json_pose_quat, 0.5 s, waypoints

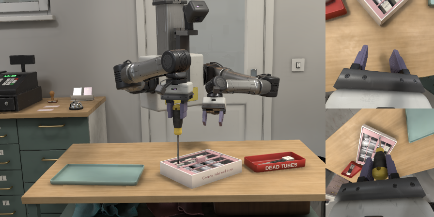R 661 -435 231, 0 0 -100, -81 -58 0, 31. L 482 -132 126, 42 -49 -77, -76 -65 0, 56. Base. Camera 1675 -1148 496, -82 53 -19, 55 84 -3
{"right": {"position": [0.661, -0.435, 0.231], "rotation": [0.002, 0.890, -0.457, 0.000], "gripper": 0.031}, "left": {"position": [0.482, -0.132, 0.126], "rotation": [0.143, 0.854, -0.392, 0.311], "gripper": 0.056}, "base": [0.000, 0.000, 0.000]}

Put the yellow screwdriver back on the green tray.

{"right": {"position": [0.662, -0.435, 0.238], "rotation": [0.002, 1.000, -0.024, 0.000], "gripper": 0.027}, "left": {"position": [0.483, -0.132, 0.126]}}
